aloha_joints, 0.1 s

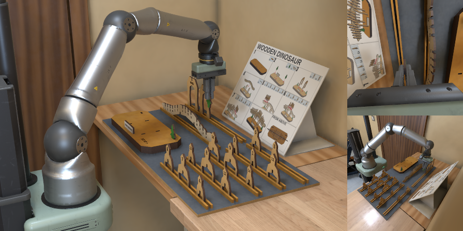R joints -38 42 -25 69 17 73 104, 614 254 117, 0 0 -100, -100 0 0, 5. Torso joints 513. Base. Camera -283 -1441 750, 38 86 -34, 91 -42 -3
[-0.663, 0.735, -0.438, 1.198, 0.304, 1.266, 1.810, 0.05, 0.513, 0.000, 0.000, 0.000]

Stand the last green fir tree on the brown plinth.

[-0.748, 0.664, -0.446, 1.249, 0.280, 1.287, 1.881, 0.00, 0.513, 0.000, 0.000, 0.000]
